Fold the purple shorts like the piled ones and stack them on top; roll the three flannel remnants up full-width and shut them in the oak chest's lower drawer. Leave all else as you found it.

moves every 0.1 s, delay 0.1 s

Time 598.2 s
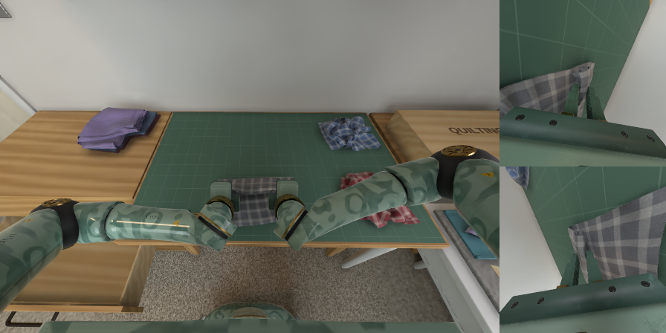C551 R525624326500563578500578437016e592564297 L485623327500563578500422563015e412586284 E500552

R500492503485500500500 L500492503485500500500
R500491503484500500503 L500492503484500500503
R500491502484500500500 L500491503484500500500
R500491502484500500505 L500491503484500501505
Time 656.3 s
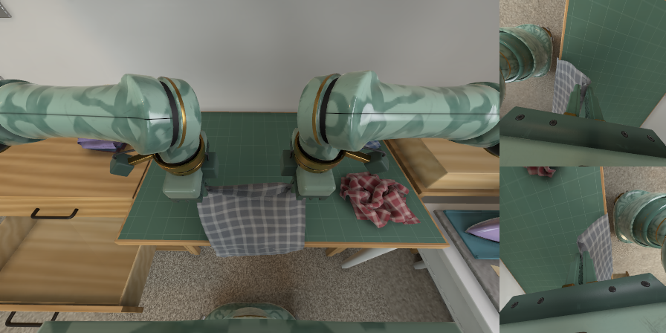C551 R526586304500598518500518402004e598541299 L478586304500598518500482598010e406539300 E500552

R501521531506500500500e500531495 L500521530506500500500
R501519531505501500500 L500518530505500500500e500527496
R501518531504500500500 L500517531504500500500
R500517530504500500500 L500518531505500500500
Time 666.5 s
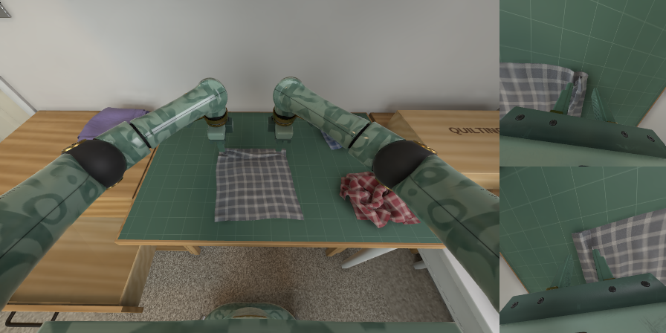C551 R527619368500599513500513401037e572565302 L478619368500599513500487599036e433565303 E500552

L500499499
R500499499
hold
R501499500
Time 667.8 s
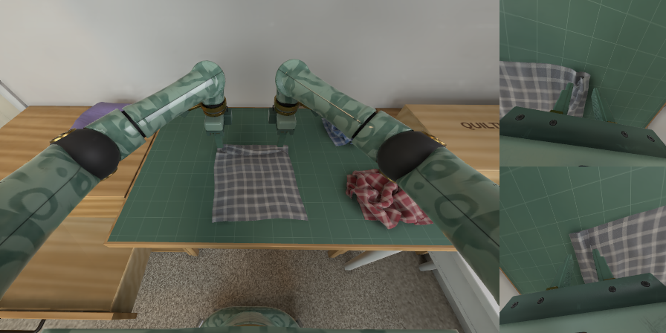C551 R527609363500600507500507400037e572560303 L478609363500600507500493600036e432559303 E500552

hold
R500499499
hold
hold
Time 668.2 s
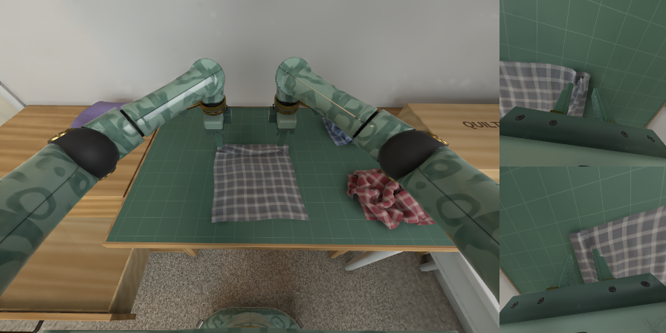C551 R527608363500600507500507400037e572560303 L478608363500600507500493600036e432559304 E500552

R496503501499500501500 L504503500498500500500
R493506503497500501500 L508505501497500501500
R491508504497500500500 L511506502497500501500
R491507504497500500500 L511507502497500500500
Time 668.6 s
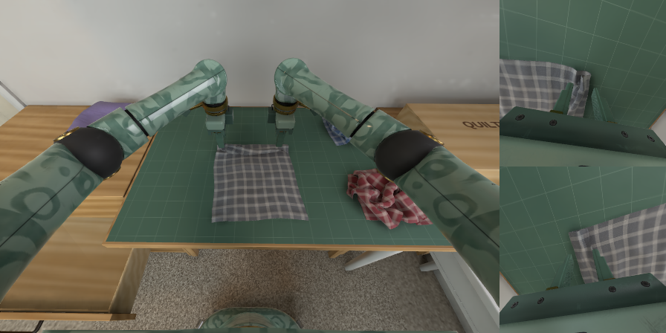C551 R525610364500600505500505400037e569560303 L480610363500600505500495600036e435559304 E500552

R491507503497500500500 L511507502497500500500
R492507503497500500500 L509507502497500500500
R495511502 L506510501
R498515500 L502514500
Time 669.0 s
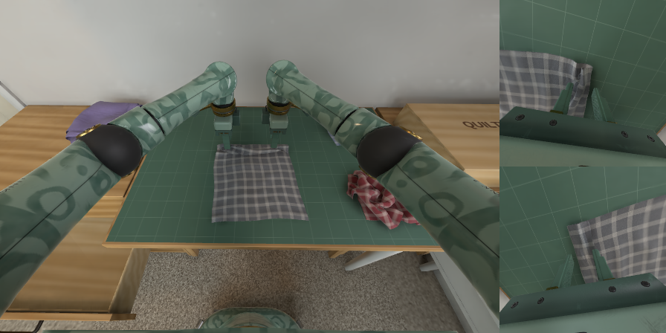C551 R522613365500600500500500400037e560558304 L484613364500600500500500600036e444558304 E500552

R500518499 L500517500
R500516499 L500516500
R500509500 L500510499
R500504500 L500503499
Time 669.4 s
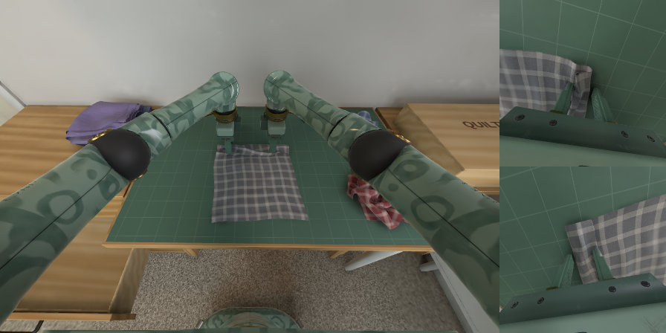C551 R521620365500600500500500400037e558560303 L485619365500600499500501600036e446560304 E500552

hold
hold
R500501500500501500493 L500501500500500500494
hold
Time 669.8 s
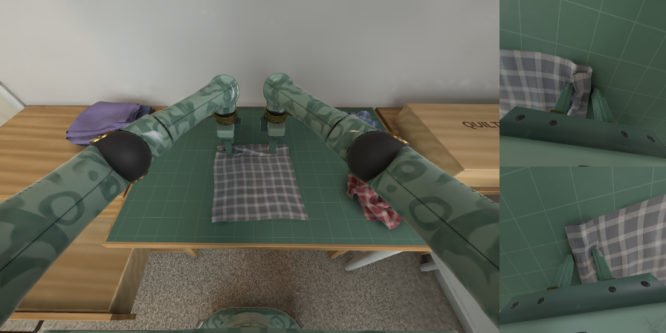C551 R521621365500600500500500400037e557561303 L485620365500600500500500600036e446561304 E500552

hold
R500501500501500500493 L500501500500500500493
hold
hold
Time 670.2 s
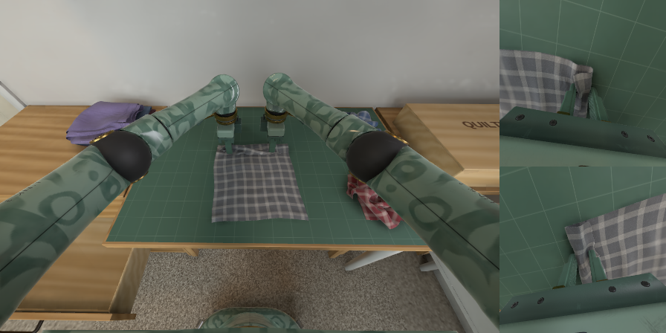C551 R521620365500600500499500400023e557561303 L485620365500600499500501600023e447561304 E500552

R500501500500500500490 L500501500501500500490
R500501500500500500490 L500501500501500500490
hold
R501501500500500500496 L500501500500500500496
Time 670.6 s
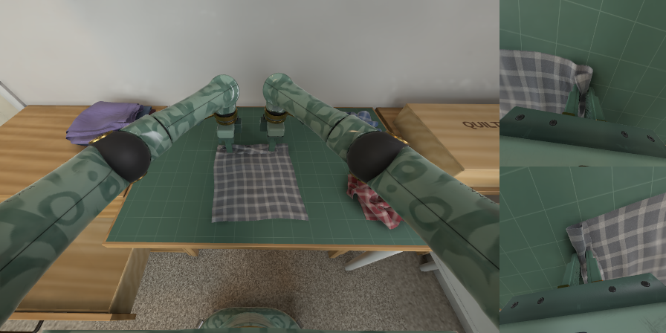C551 R521620365500600500499500400014e558561303 L485620365500600500501500600013e446561304 E500552

R501501500500500500495
L500501500500500500497
hold
L500501499500500501505
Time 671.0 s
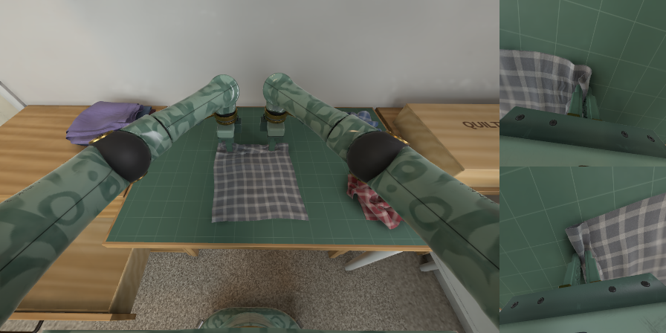C551 R521620366500600500499500400011e557561303 L485620365500600500501500600004e446561304 E500552

hold
hold
R501502499500500500495 L500501499500500500493
hold
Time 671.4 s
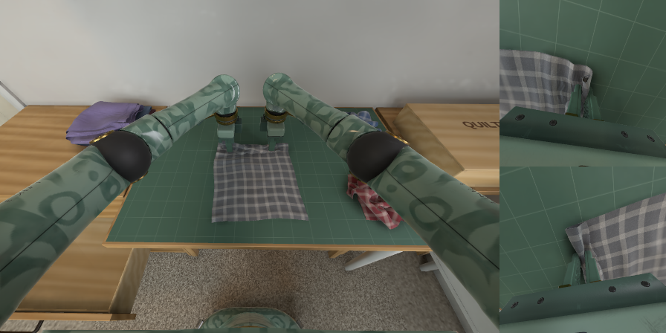C551 R521620366500600500499500400011e557561303 L485620365499600500501500600008e446561304 E500552

hold
hold
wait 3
R502497499503500500500 L499496500503500500500
R503493498507500500500 L499492499507500500500
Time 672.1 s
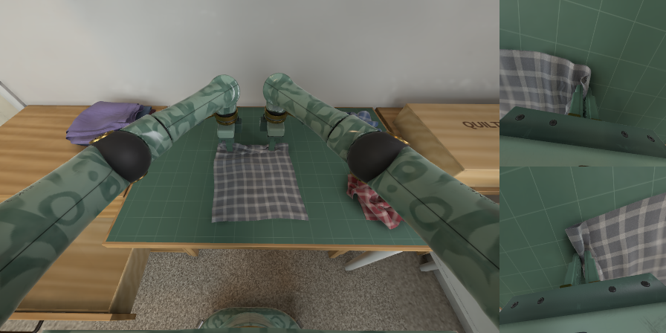C551 R521620366499600501500501400008e558561303 L485620365499600501501499600003e446561304 E500552

R503490496509500500500 L498489499509500500500
R501488496510501500500 L499489498510500500500
R501490495513500499500 L499490497512500500500
R501492494515500499500 L500492495515500499500
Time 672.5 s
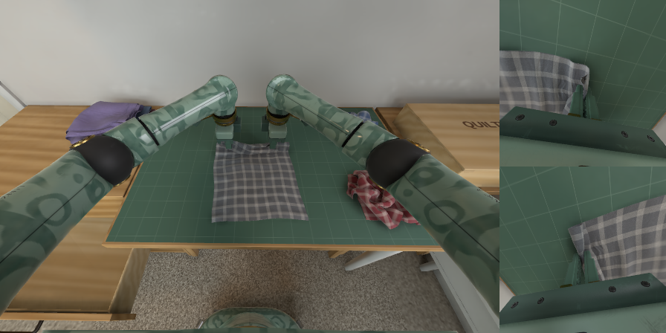C551 R522616364500599515499515401008e568564302 L484616364499599515501485599003e437563303 E500552

R500492494516500500500 L500492493516500499500
R500492493516500500500 L500493492517500500500
R500495492517500500500 L500496492517500500500
R500499491518500500500 L500498490518500500500
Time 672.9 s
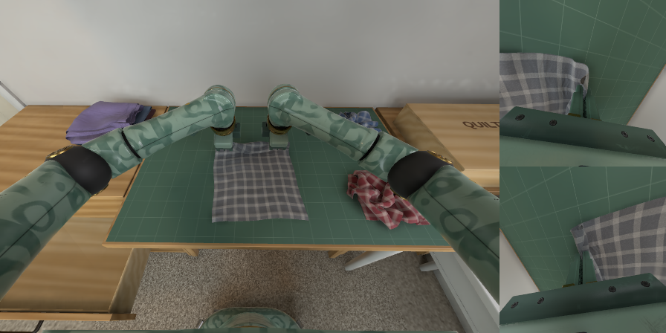C551 R522613362500593538499538407003e579568298 L484613362499593538500462593003e426566300 E500552

R500500490519500500500 L500499489519501500500
R500500489519500500500 L500500489519501500500
R500501490517500500500 L500502490517500500500
R500502491515500500500e510510490 L501503491515500500500
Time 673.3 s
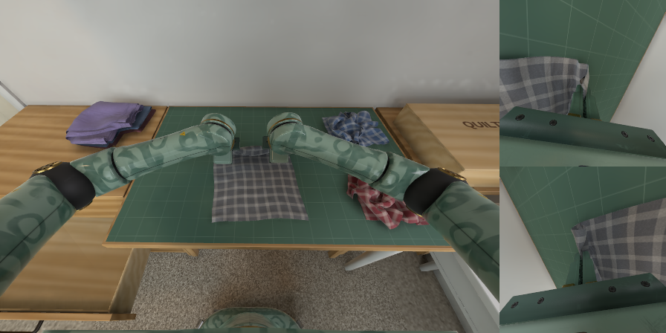C551 R522613358500579561499561421003e586574293 L484613358500579561501439579003e419572295 E500552

R500504491515500499500e508510491 L501503491515500500500
R500504492514500499500 L500503491514500500500e493509492
R500504493510500500500 L500504492511500500500
R500504494507500500500 L500505494507500500500
